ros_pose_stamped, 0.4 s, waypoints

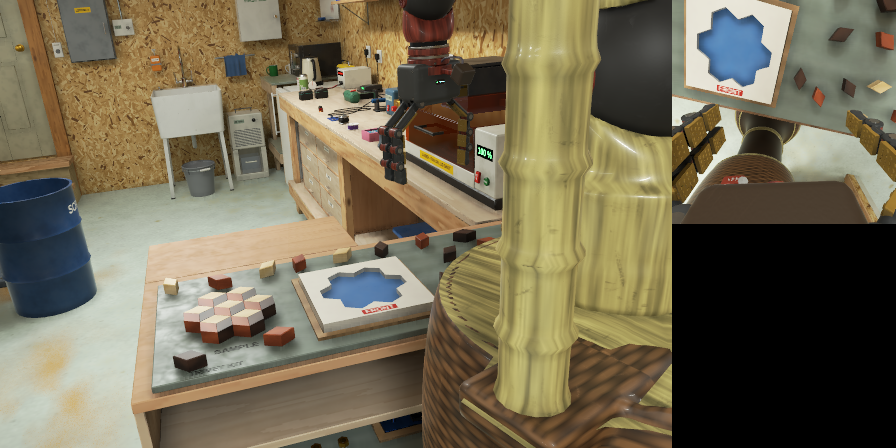R 456 -158 238, 0 0 -100, -3 -100 0, 132. Base. Camera -221 449 499, 80 -49 -35, -55 -83 -7
pose: {position: {x: 0.4559, y: -0.1582, z: 0.2378}, orientation: {x: -1.000, y: 0.015, z: 0.002, w: 0.000}}
gripper: {position: 0.1320}
base: {forward: 0.0000, left: 0.0000, turn_left: 0.000}

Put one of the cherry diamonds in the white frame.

pose: {position: {x: 0.4397, y: -0.1882, z: 0.1793}, orientation: {x: -0.997, y: 0.077, z: 0.000, w: 0.002}}
gripper: {position: 0.0847}
base: {forward: 0.0001, left: 0.0001, turn_left: 0.000}
